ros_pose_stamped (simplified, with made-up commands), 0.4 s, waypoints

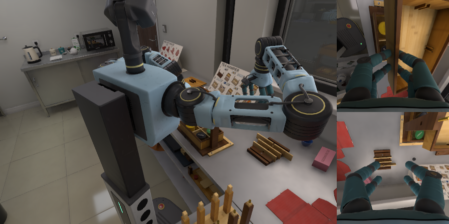R 413 -300 341, 11 9 -99, 33 94 12, 51, tips 18 -34 131, 19 34 131, -19 33 131, -19 -34 130. L 334 -13 252, 37 -12 -92, 87 -31 39, 1, tips 19 8 131, 19 -9 130, -19 -9 130, -19 8 131. Base. Camera -314 -538 753, 58 61 -54, 69 -72 -9
right_pose: {position: {x: 0.4127, y: -0.2995, z: 0.3411}, orientation: {x: 0.168, y: 0.983, z: 0.052, w: 0.047}}
right_gripper: {position: 0.0511}
right_thumb: {thumb_x: 0.0185, thumb_y: -0.0337, thumb_z: 0.1310}
right_index: {index_x: 0.0186, index_y: 0.0336, index_z: 0.1306}
right_middle: {middle_x: -0.0186, middle_y: 0.0335, middle_z: 0.1307}
right_ring: {ring_x: -0.0186, ring_y: -0.0338, ring_z: 0.1305}
left_pose: {position: {x: 0.3340, y: -0.0133, z: 0.2517}, orientation: {x: 0.800, y: 0.567, z: 0.118, w: 0.160}}
left_gripper: {position: 0.0008}
left_thumb: {thumb_x: 0.0188, thumb_y: 0.0075, thumb_z: 0.1307}
left_index: {index_x: 0.0186, index_y: -0.0094, index_z: 0.1297}
left_middle: {middle_x: -0.0186, middle_y: -0.0093, middle_z: 0.1303}
left_ring: {ring_x: -0.0186, ring_y: 0.0077, ring_z: 0.1312}
base: {forward: 0.0000, left: 0.0000, turn_left: 0.000}

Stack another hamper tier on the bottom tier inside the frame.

right_pose: {position: {x: 0.4123, y: -0.2997, z: 0.3411}, orientation: {x: 0.168, y: 0.983, z: 0.052, w: 0.047}}
right_thumb: {thumb_x: 0.0189, thumb_y: -0.0332, thumb_z: 0.1306}
right_index: {index_x: 0.0186, index_y: 0.0340, index_z: 0.1306}
right_middle: {middle_x: -0.0186, middle_y: 0.0339, middle_z: 0.1308}
right_ring: {ring_x: -0.0186, ring_y: -0.0339, ring_z: 0.1305}
left_pose: {position: {x: 0.3323, y: -0.0116, z: 0.1379}, orientation: {x: 0.801, y: 0.563, z: 0.119, w: 0.164}}
left_gripper: {position: 0.0000}
left_thumb: {thumb_x: 0.0187, thumb_y: -0.0195, thumb_z: 0.1137}
left_index: {index_x: 0.0186, index_y: 0.0264, index_z: 0.1025}
left_middle: {middle_x: -0.0186, middle_y: 0.0278, middle_z: 0.1033}
left_ring: {ring_x: -0.0186, ring_y: -0.0331, ring_z: 0.0972}
base: {forward: 0.0000, left: -0.0001, turn_left: 0.000}
